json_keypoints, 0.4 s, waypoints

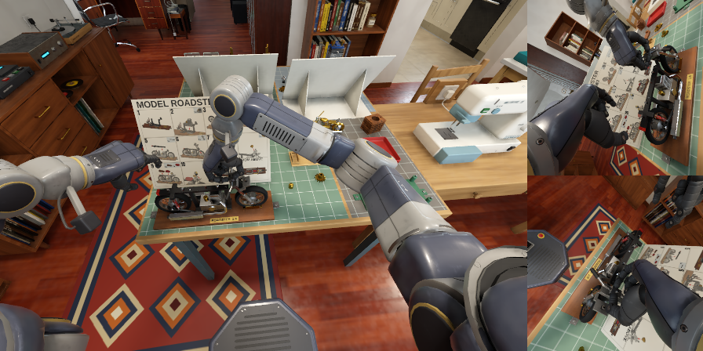R 439 48 163, 1 -38 -93, 1 93 -38, 4, tips 18 33 106, 19 59 108, 6 45 63, -10 43 56, -22 42 51. L 424 251 222, 39 4 -92, -66 71 -25, 38, tips 15 -11 124, 15 -83 125, 6 -44 74, -10 -40 66, -22 -39 59. Base. Head -5 52. Camera 87 -5 615, 62 -6 -78, -9 -100 0
{"right": {"points": [437.3, 93.4, 274.2, 438.5, 36.9, 167.6, 438.7, 59.4, 158.5], "thumb": [18.2, 32.7, 106.3], "index": [19.2, 59.2, 108.2], "middle": [6.5, 44.7, 62.7], "ring": [-10.0, 42.9, 56.1], "little": [-21.9, 41.7, 51.2]}, "left": {"points": [376.5, 245.8, 332.4, 404.9, 271.5, 215.0, 442.7, 230.5, 229.4], "thumb": [15.3, -10.6, 124.0], "index": [15.0, -82.8, 125.4], "middle": [5.7, -43.8, 73.9], "ring": [-10.1, -40.2, 66.3], "little": [-21.6, -39.4, 59.1]}, "base": [0.0, 0.0, 0.000], "head": [-0.093, 0.914]}

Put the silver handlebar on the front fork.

{"right": {"points": [437.3, 92.1, 272.6, 438.6, 37.6, 165.2, 438.7, 56.2, 157.7], "thumb": [18.3, 37.8, 103.6], "index": [20.1, 51.4, 104.0], "middle": [6.5, 44.7, 62.6], "ring": [-10.1, 43.2, 55.8], "little": [-21.3, 41.4, 51.2]}, "left": {"points": [376.5, 245.5, 332.4, 404.7, 271.5, 215.1, 442.8, 230.2, 229.4], "thumb": [15.3, -10.3, 123.9], "index": [14.9, -82.9, 125.4], "middle": [5.7, -43.8, 74.0], "little": [-21.4, -39.4, 59.1]}, "base": [0.1, 0.0, 0.000]}
